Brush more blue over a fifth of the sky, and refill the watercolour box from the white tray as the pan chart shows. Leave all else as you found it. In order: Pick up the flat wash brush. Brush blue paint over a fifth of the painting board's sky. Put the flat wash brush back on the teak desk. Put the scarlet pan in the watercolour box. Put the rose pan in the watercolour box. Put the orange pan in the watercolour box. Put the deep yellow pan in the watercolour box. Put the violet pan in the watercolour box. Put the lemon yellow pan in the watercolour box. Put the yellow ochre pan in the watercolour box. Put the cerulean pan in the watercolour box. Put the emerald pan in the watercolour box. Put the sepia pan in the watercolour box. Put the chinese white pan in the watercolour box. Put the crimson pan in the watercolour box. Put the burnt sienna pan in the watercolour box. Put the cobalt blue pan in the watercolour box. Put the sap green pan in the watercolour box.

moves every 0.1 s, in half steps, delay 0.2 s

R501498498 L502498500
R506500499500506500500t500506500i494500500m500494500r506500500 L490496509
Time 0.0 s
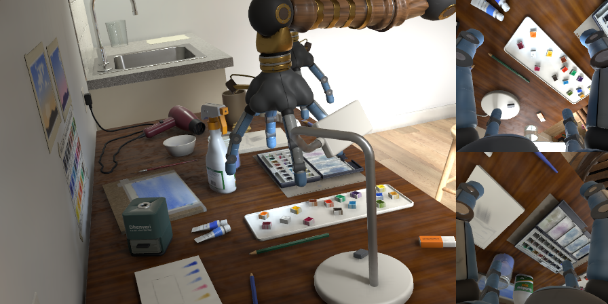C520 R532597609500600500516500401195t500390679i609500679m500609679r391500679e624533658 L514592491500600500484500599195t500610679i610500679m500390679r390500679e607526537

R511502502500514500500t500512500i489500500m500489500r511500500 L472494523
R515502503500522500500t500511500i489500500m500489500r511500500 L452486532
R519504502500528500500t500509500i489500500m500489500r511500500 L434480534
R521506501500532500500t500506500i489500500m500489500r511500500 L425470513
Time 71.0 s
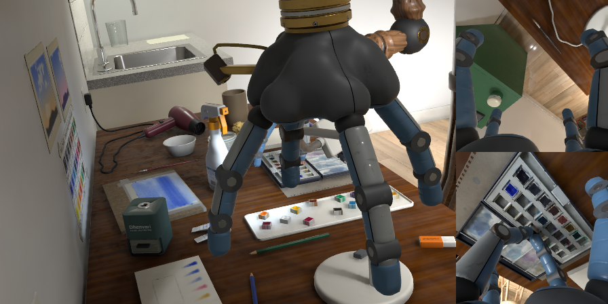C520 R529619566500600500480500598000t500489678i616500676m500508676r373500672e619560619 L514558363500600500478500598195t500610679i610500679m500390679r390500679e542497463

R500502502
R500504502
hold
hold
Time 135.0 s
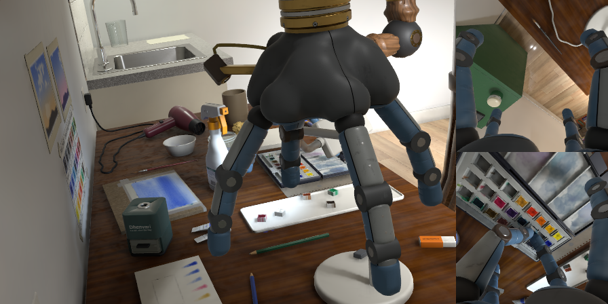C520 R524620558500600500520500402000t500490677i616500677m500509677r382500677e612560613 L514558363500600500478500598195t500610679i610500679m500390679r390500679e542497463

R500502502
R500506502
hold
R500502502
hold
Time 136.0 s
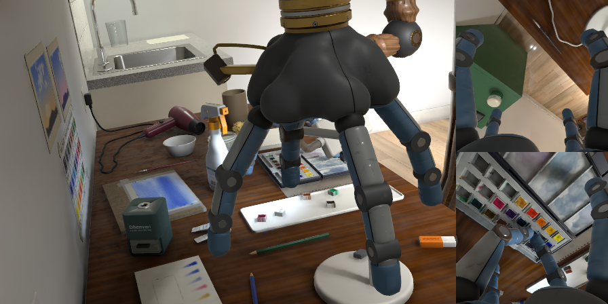C520 R524621558500600500520500402000t500490677i616500677m500509677r382500677e612560613 L514558363500600500478500598195t500610679i610500679m500390679r390500679e542497463

R500504502
R500504502
hold
hold
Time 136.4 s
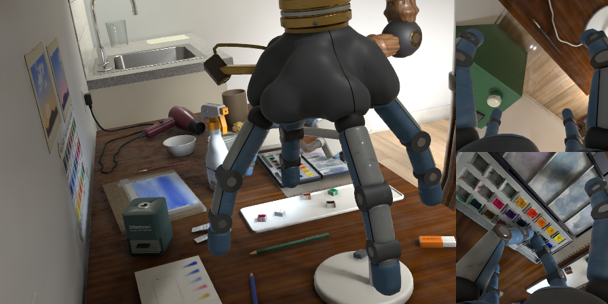C520 R523622558500600500520500402000t500490677i616500677m500509677r382500677e612560613 L514558363500600500478500598195t500610679i610500679m500390679r390500679e542497463

hold
Rt500495500m500504500
hold
Rt500495500
Rt500494500m500504500
Rt500494500m500504500
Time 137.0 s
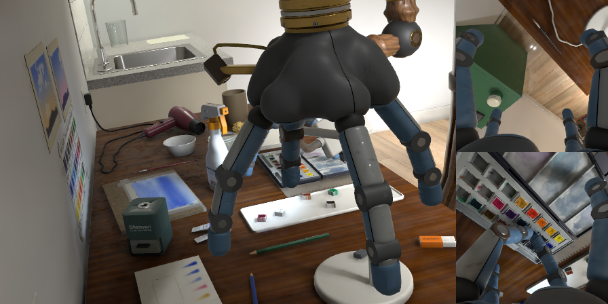C520 R523622558500600500520500402003t500487677i616500677m500510676r382500677e612560613 L514558363500600500478500598195t500610679i610500679m500390679r390500679e542497463

Rt500494500
Rt500493501m500504500
Rt500493502m500504500
hold
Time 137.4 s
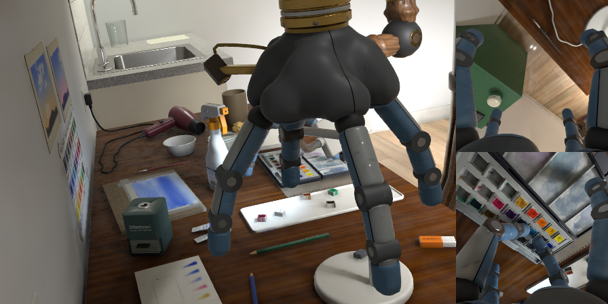C520 R523622558500600500520500402015t500480677i616500677m500515676r382500677e612560613 L514558363500600500478500598195t500610679i610500679m500390679r390500679e542497463

Rt500497501m500505501
Rm500506502
Rm500506502
R502496502m500506502
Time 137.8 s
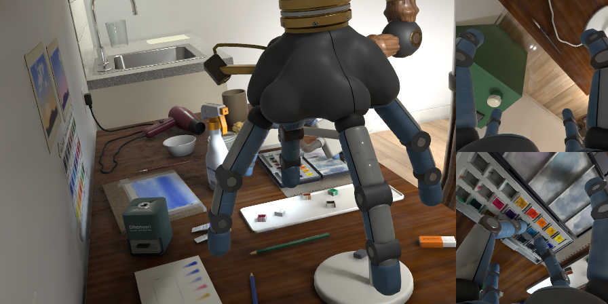C520 R523622558500600500520500402026t500473679i616500677m500519676r382500677e612560613 L514558363500600500478500598195t500610679i610500679m500390679r390500679e542497463

R504484499
R510472496m500503501
R522472488
R535480478
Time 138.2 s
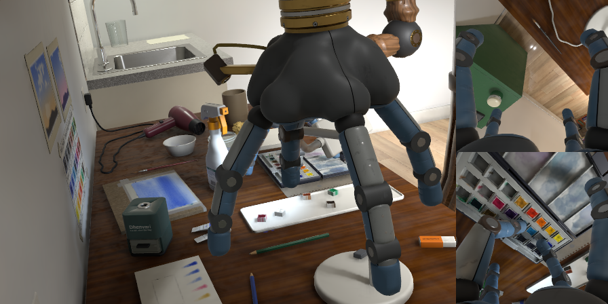C520 R524620558500600500520500402033t500473679i616500677m500526679r382500677e612560613 L514558363500600500478500598195t500610679i610500679m500390679r390500679e542497463

R537488476
R531494479
R518498489
hold
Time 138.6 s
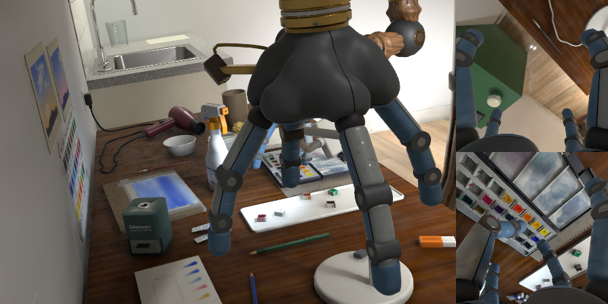C520 R530616554500600500520500402034t500473679i616500677m500527679r382500677e615560614 L514558363500600500478500598195t500610679i610500679m500390679r390500679e542497463

hold
hold
R508498485500494500500t500505500i530500480m500495500r472500481
R515496465500488500500
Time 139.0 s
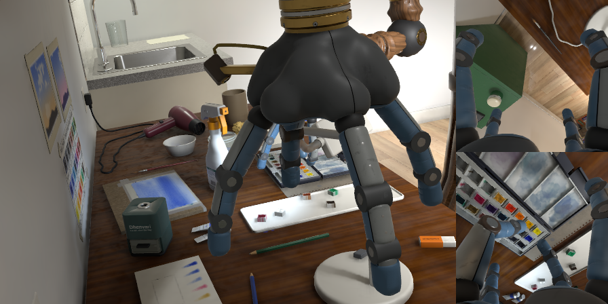C520 R532615552500600500520500402034t500473679i616500677m500527679r382500677e615560614 L514558363500600500478500598195t500610679i610500679m500390679r390500679e542497463

R518496446500482500500t500505500m500494500
R521500432500476500500t500504498i508500494m500495497r493500494
R525502421498472500500t500502500i503500498m500498500r497500498
R528502414498472500500
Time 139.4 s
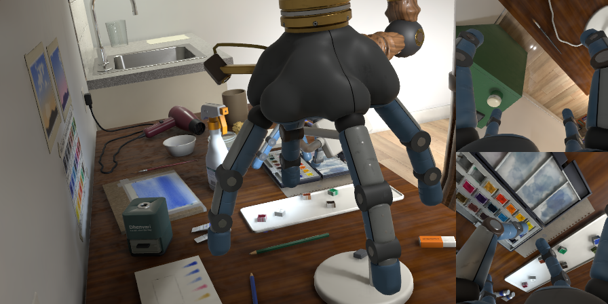C520 R535615545500600500528500404025t500478679i643500660m500522679r357500660e612560613 L514558363500600500478500598195t500610679i610500679m500390679r390500679e542497463

R528504422498474500500
R522506436498478500500
R514516459498486500500
R509522480498492500500
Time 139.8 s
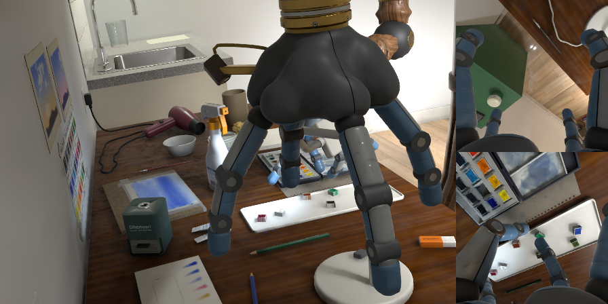C520 R540616527500600501547501412022t500480679i646500657m500521679r355500658e604560608 L514558363500600500478500598195t500610679i610500679m500390679r390500679e542497463

R505516495
hold
hold
hold
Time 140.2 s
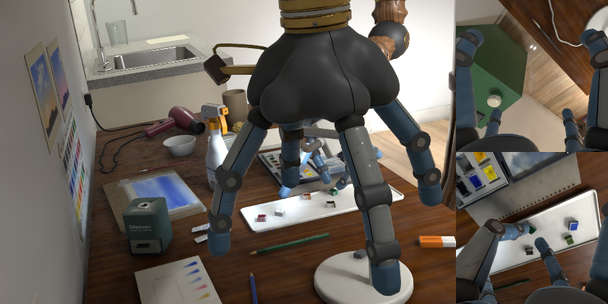C520 R542620520500600501554501416021t500480679i646500657m500521679r355500659e601559606 L514558363500600500478500598195t500610679i610500679m500390679r390500679e542497463

R498504502500498500500
R498510502500496500500
R499512504
R501510504
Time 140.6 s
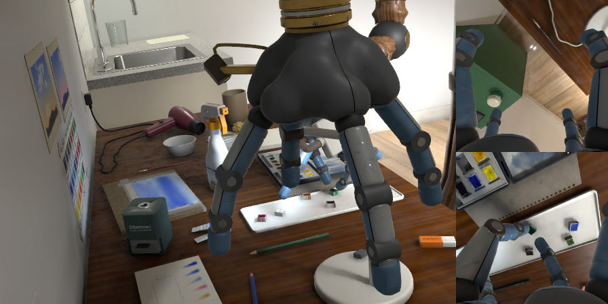C520 R542621520500600500555501416021t500480679i646500657m500521679r355500659e601559606 L514558363500600500478500598195t500610679i610500679m500390679r390500679e542497463

R502508502
R502504502
hold
hold
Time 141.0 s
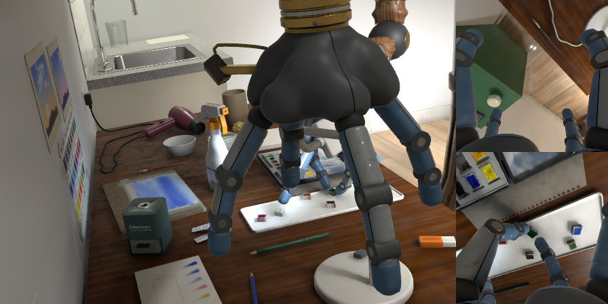C520 R542623520500600500555500417021t500480679i646500657m500521679r355500659e601559606 L514558363500600500478500598195t500610679i610500679m500390679r390500679e542497463

Rt500505500m500494500
hold
Rt500505500m500494500
Rt500506500m500494500
Rt500501500m500498499
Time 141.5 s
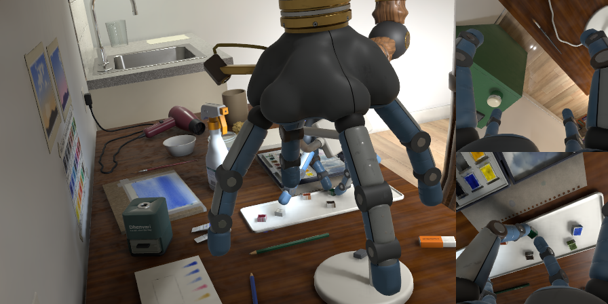C520 R542623521500600500555501417014t500483679i646500657m500517680r355500659e601559607 L514558363500600500478500598195t500610679i610500679m500390679r390500679e542497463

Rt500505496i498500501m500491494r501500500
Ri496500503m500491494r502500502
Rt500507497i496500504m500491496r503500502
Ri493500506m500493498r501500501
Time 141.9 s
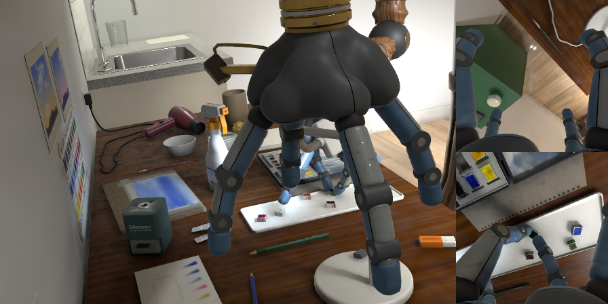C520 R542623521500600500555500417009t500485679i645500658m500514679r356500659e601559607 L514558363500600500478500598195t500610679i610500679m500390679r390500679e542497463

Rt500504499i492500506m500493497r502500501
Rt500505498i493500505m500492496r501500501
R500492502t500506497i494500504m500491495r502500502
R501476504t500506496i492500505m500490493r506500504
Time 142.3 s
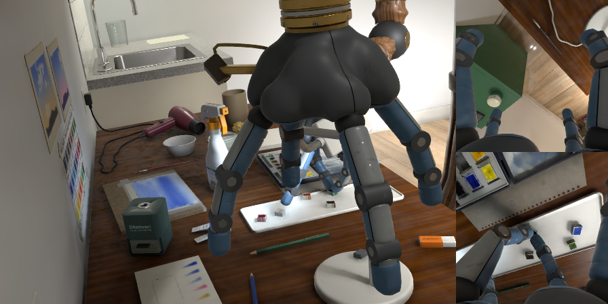C520 R542623520500600500555501417000t500490677i638500664m500509677r361500664e601559606 L514558363500600500478500598195t500610679i610500679m500390679r390500679e542497463

R498460514t500507496i492500505m500489493r504500503
R494452535500506500500t500508495i492500505m500488492r504500503
R486460563500512500500t500509495i493500504m500487492r506500504
R480478586500516500500t500510494i493500504m500486491r505500503
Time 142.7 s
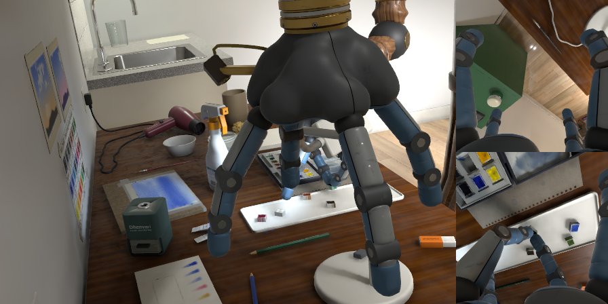C520 R542618522499600500555500417000t500489678i629500670m500509677r366500668e602560607 L514558363500600500478500598195t500610679i610500679m500390679r390500679e542497463

R476492599500520500500t500511493i494500503m500485490r504500502
R474498604502520500500i495500503m500484490r505500503
R476498603502520500500i495500502r506500504
R476498603502520500500r507500504e535498506
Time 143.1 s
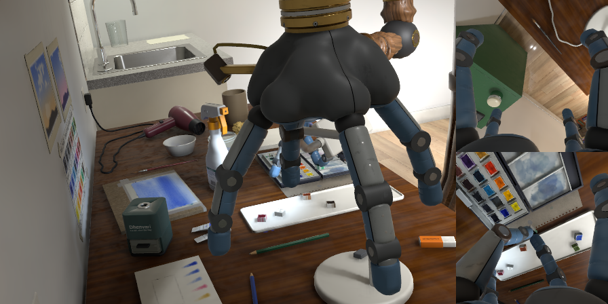C520 R537612539499600499545500411000t500489678i621500674m500509677r372500671e611560612 L514558363500600500478500598195t500610679i610500679m500390679r390500679e542497463

R474498604502520500500
R474500604502520500500r501500500
R479508593502518500500i499500500r502500500
R482520576502514502500
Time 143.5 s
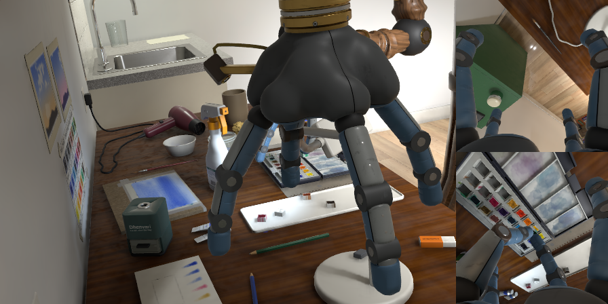C520 R531612561500600499531499405000t500489678i616500677m500509677r379500675e620560614 L514558363500600500478500598195t500610679i610500679m500390679r390500679e542497463

R490530550502510502500r504500502
R496532523r504500502
R499524508
hold
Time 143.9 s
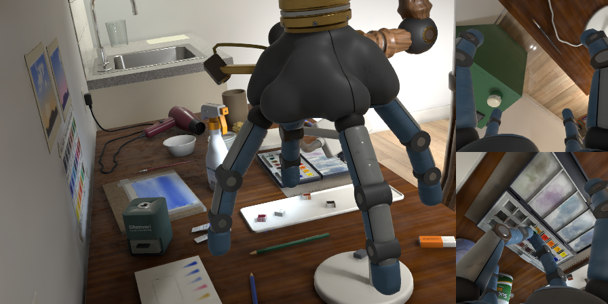C520 R527616578500600500520500402000t500489678i615500677m500509677r381500675e624559615 L514558363500600500478500598195t500610679i610500679m500390679r390500679e542497463

hold
hold
hold
R502502500
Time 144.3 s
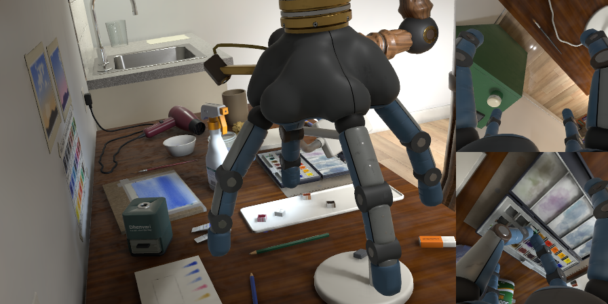C520 R527619578500600500520500402000t500489678i615500677m500509677r384500677e624559615 L514558363500600500478500598195t500610679i610500679m500390679r390500679e542497463

R502506500
R502506500
hold
R500502502
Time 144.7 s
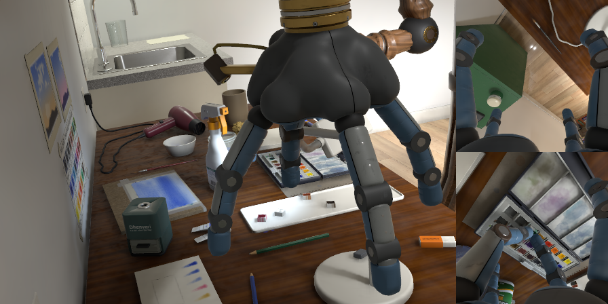C520 R527620578500600501520501402000t500489678i615500677m500509677r384500677e624559615 L514558363500600500478500598195t500610679i610500679m500390679r390500679e542497463

hold
hold
R502498502
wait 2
R500502502
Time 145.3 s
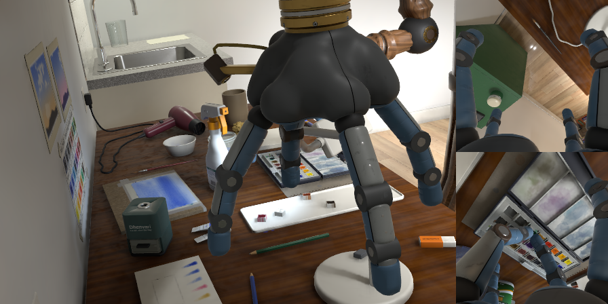C520 R527621578500600500520501402000t500489678i615500677m500509677r384500677e624559615 L514558363500600500478500598195t500610679i610500679m500390679r390500679e542497463

hold
R503504504
R503504504
hold
hold
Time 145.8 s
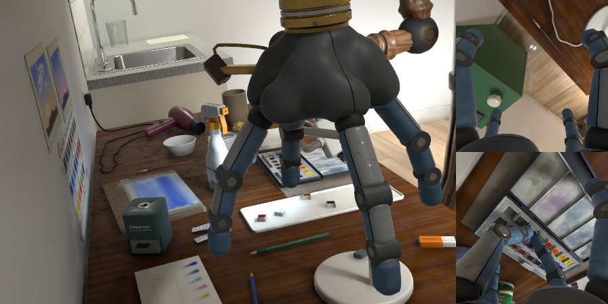C520 R527621578500600500520501402000t500489678i615500677m500509677r384500677e624559615 L514558363500600500478500598195t500610679i610500679m500390679r390500679e542497463

Ri501500500m500485490
Rt500506495i508500497m500491493r492500496
Rt500497499i520500489m500503498r481500489
Rt500491501i523500486m500511501r477500486
Rt500490502i520500487m500513503r481500487
Ri513500490r486500490
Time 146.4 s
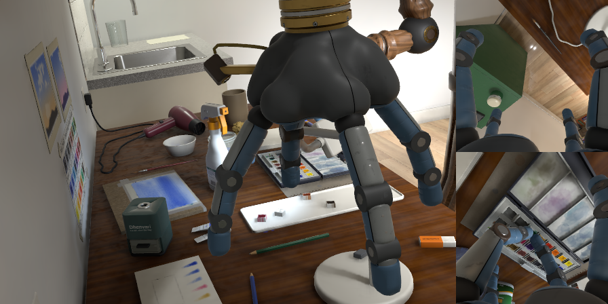C520 R527622578500600500520501402001t500488677i623500673m500509676r377500673e624559615 L514558363500600500478500598195t500610679i610500679m500390679r390500679e542497463

R502496500t500497501i508500494m500504502r492500493
R502482498
R504466489
R512470464500504500500t500501500
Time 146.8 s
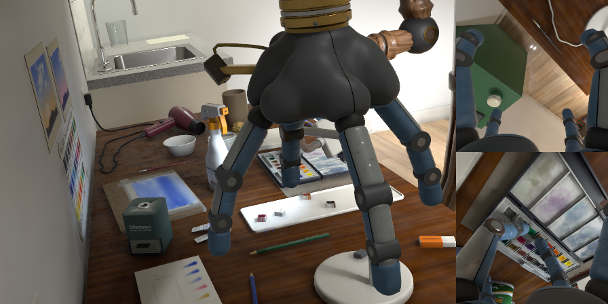C520 R527621578500600500520500402022t500479679i644500659m500521679r356500659e624559615 L514558363500600500478500598195t500610679i610500679m500390679r390500679e542497463

R518482438500506500500
R520494422500508500500
R522502411498508498500
R521506407498510498500
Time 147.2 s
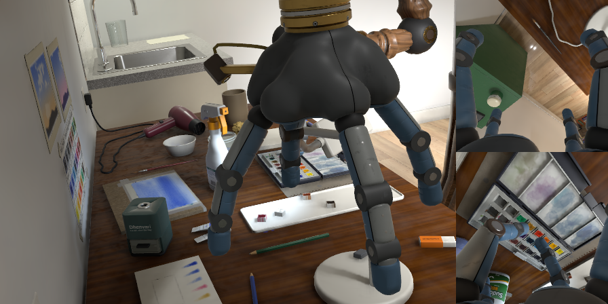C520 R529616570499600501517501402022t500479679i646500658m500521679r354500657e623559615 L514558363500600500478500598195t500610679i610500679m500390679r390500679e542497463

R517504406498510500500
R513502407498510500500
R509500405498510500500
R509498405498510500500
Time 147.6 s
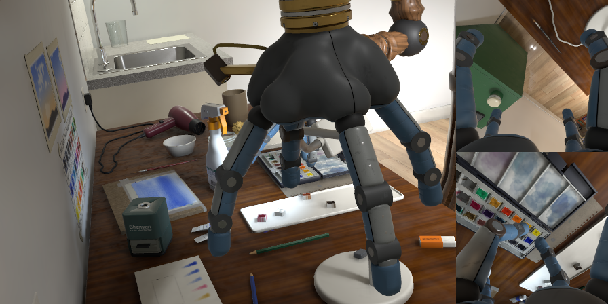C520 R533617549500600501510501400022t500480679i646500658m500521679r354500657e615560613 L514558363500600500478500598195t500610679i610500679m500390679r390500679e542497463

R509498405498510500500
R511496405498510498500
R511494407496508499500
R509498417496506501500
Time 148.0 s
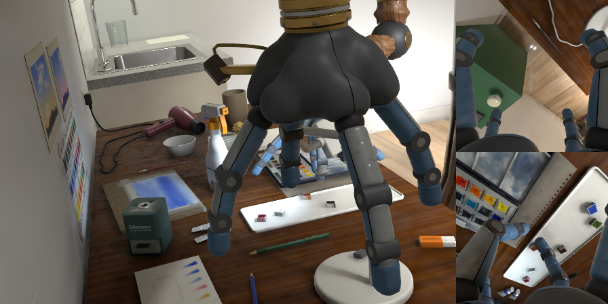C520 R536617528499600502502502400022t500480679i646500658m500521679r354500657e601559607 L514558363500600500478500598195t500610679i610500679m500390679r390500679e542497463

R507504432496506501500
R507512454
R504518477498502498500
R503512491
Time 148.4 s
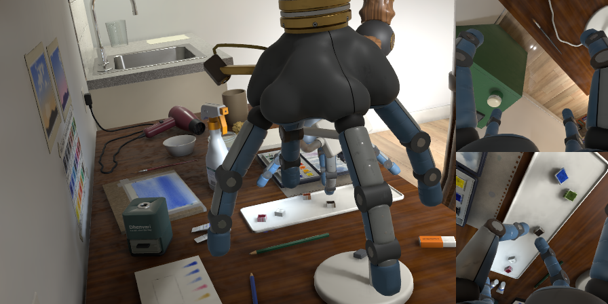C520 R538617509499600501496501400021t500480679i646500658m500521679r354500657e588557599 L514558363500600500478500598195t500610679i610500679m500390679r390500679e542497463

hold
hold
hold
R498504502
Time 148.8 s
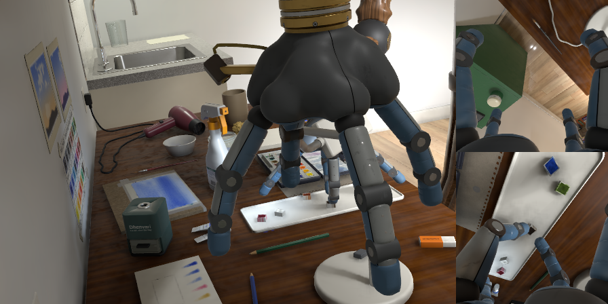C520 R538620505500600501495501400021t500480679i646500658m500521679r354500657e586556598 L514558363500600500478500598195t500610679i610500679m500390679r390500679e542497463

R496508503500502500500
R497512505
R498514502
R500510502
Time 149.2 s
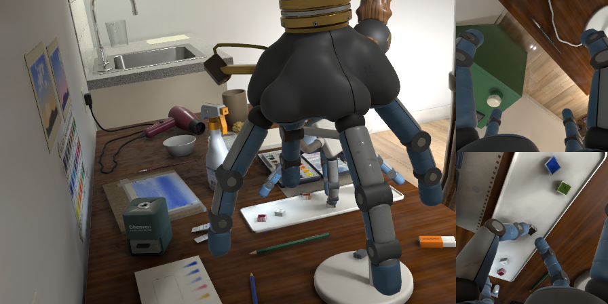C520 R538621505500600501494501400021t500480679i646500658m500521679r354500657e586556598 L514558363500600500478500598195t500610679i610500679m500390679r390500679e542497463

hold
R503500504
hold
hold
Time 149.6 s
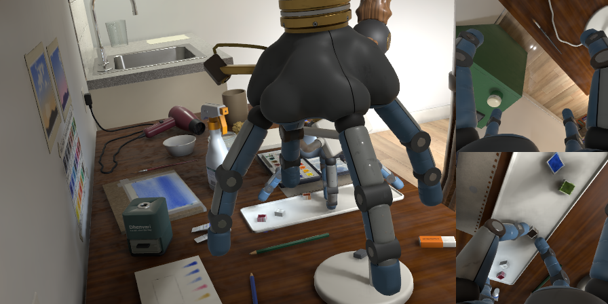C520 R537623505500600501494501400021t500480679i646500658m500521679r354500657e586556598 L514558363500600500478500598195t500610679i610500679m500390679r390500679e542497463

hold
Rt500506500m500494500
hold
Rt500506500m500494500
Rt500506499m500494499
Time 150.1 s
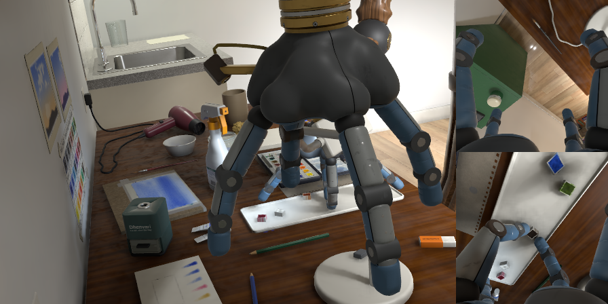C520 R538624506500600501494501400017t500482679i646500658m500519680r354500657e586556598 L514558363500600500478500598195t500610679i610500679m500390679r390500679e542497463

Rt500501499m500498499
Rt500506497i498500502m500491495r502500502
Ri494500505r503500503
Rm500492496r505500504
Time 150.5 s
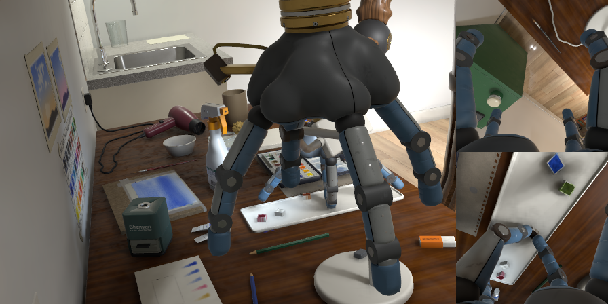C520 R538623506500600501494501400010t500486679i646500658m500515680r354500657e586556598 L514558363500600500478500598195t500610679i610500679m500390679r390500679e542497463

Rt500503498m500494497r506500505
Rt500502498i494500504m500494497r507500505
Rt500503498i493500505m500494496r506500505
R502492502i492500506m500493496r507500505
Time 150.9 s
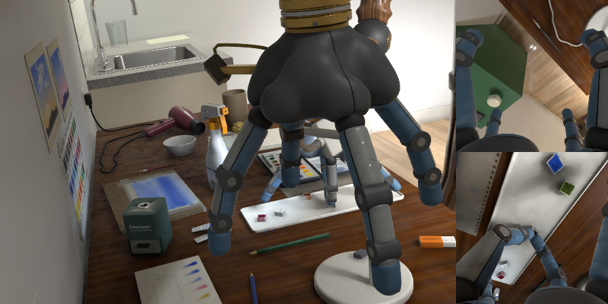C520 R538623506500600501494501400000t500491677i640500663m500509677r360500662e586556598 L514558363500600500478500598195t500610679i610500679m500390679r390500679e542497463

R501474504t500505498i493500505m500492495r506500505
R497462517498508500500t500506497i492500505m500491495r508500505
R492460538498518500500t500507496m500490494r508500505
R489468559500526500500i494500503m500489493
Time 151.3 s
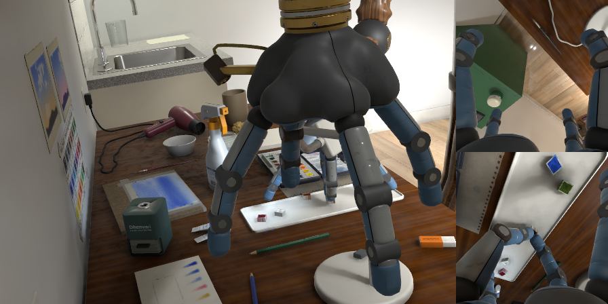C520 R537620506500600500493500400000t500491677i631500669m500509676r367500668e586556598 L514558363500600500478500598195t500610679i610500679m500390679r390500679e542497463

R485478571502532500500t500508495i494500503m500488492r507500504
R484490578502534500500t500509494i493500503m500487491r507500504
R482498578500536500500i494500503m500486491r507500503
R482500578502536500500i495500503r506500503
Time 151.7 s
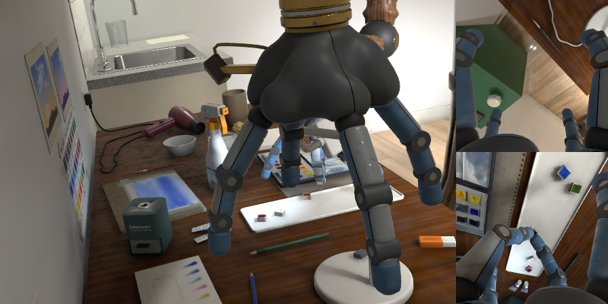C520 R534614519500600500472500404000t500491677i623500673m500508676r376500673e593558603 L514558363500600500478500598195t500610679i610500679m500390679r390500679e542497463

R484502578502536500500
R484502578502536502500
R486500577502534502500
R490498577500534500500i498500501r502500501
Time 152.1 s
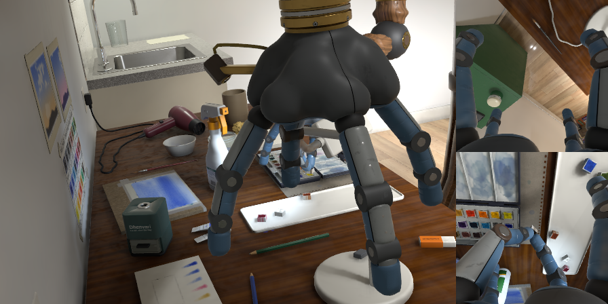C520 R530614536500600499447500415000t500491677i618500676m500508676r383500676e602560609 L514558363500600500478500598195t500610679i610500679m500390679r390500679e542497463

R497498578500536500500
R500496575502536500500
R504494572502536500500
R502494575502536500500
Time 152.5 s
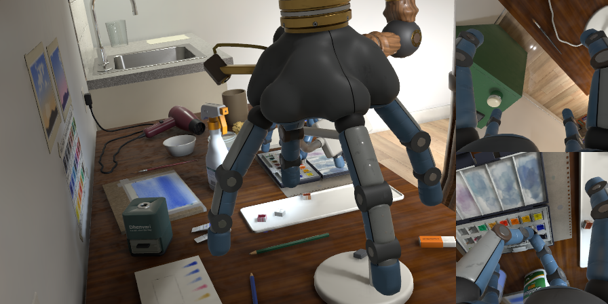C520 R528614553500600499426500433000t500491677i616500677m500508676r384500677e611560612 L514558363500600500478500598195t500610679i610500679m500390679r390500679e542497463

R499494577502534500500
R494496576502534502500e524498496
R492502574502534500500
R491508568500532500500
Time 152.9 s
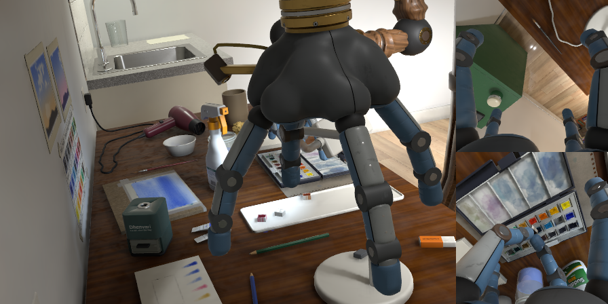C520 R527612569500600500410500456000t500491677i616500677m500508676r384500677e619560614 L514558363500600500478500598195t500610679i610500679m500390679r390500679e542497463

R492518560500528500500
R495526543502520500500
R500530522
R501524508500502502500
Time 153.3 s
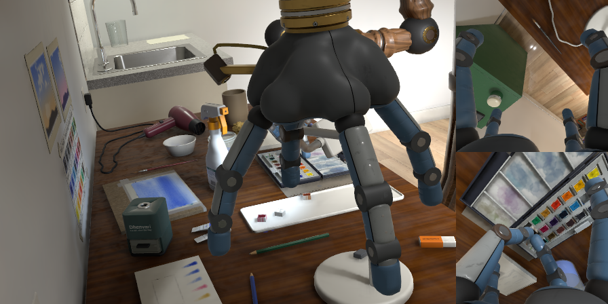C520 R525615583500600499402500478000t500491677i616500677m500508676r384500677e624559614 L514558363500600500478500598195t500610679i610500679m500390679r390500679e542497463

hold
hold
hold
R500500502
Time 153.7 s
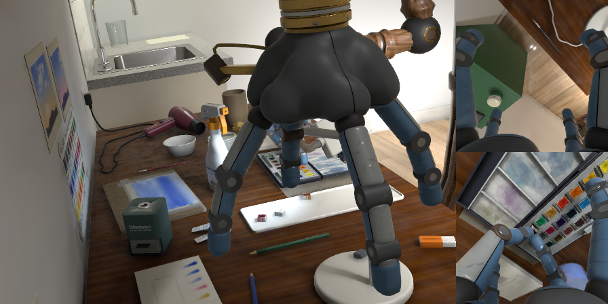C520 R525619585500600500402500480000t500491677i616500677m500508676r384500677e625559614 L514558363500600500478500598195t500610679i610500679m500390679r390500679e542497463

hold
R500502502
R500504502
R500504502
R500502502
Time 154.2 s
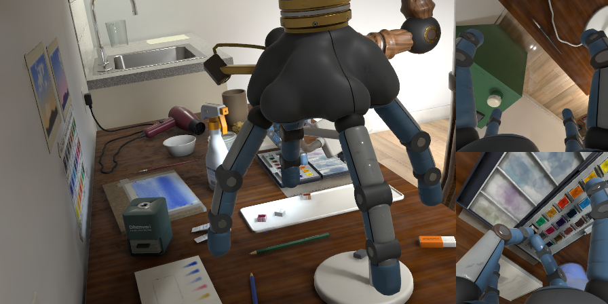C520 R525620585500600500402500480000t500491677i616500677m500508676r384500677e625559614 L514558363500600500478500598195t500610679i610500679m500390679r390500679e542497463

R500502502
R502502502
hold
hold
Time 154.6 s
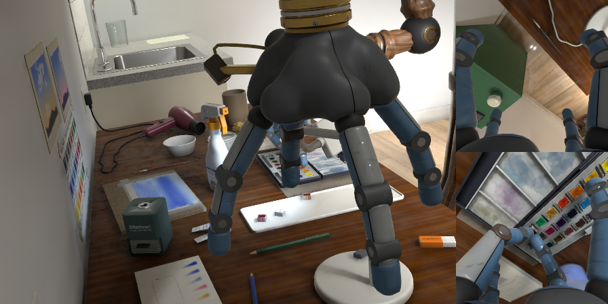C520 R525621585500600500402500480000t500491677i616500677m500508676r384500677e625559614 L514558363500600500478500598195t500610679i610500679m500390679r390500679e542497463

hold
R501502504
R501504504
hold
R502502502
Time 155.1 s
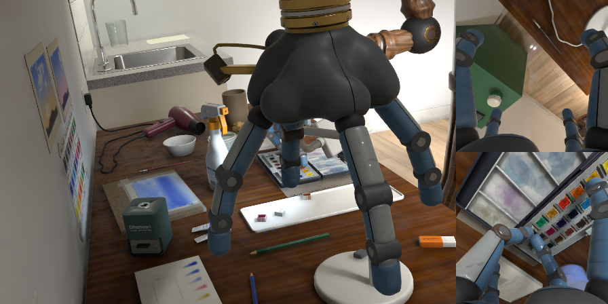C520 R525621585500600500402500480000t500491677i616500677m500508676r384500677e625559614 L514558363500600500478500598195t500610679i610500679m500390679r390500679e542497463

R502502502
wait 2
Rt500508495i503500498m500488492r497500498
Rt500500498i514500492m500498497r485500492
Rt500492501i522500487m500509502r476500485
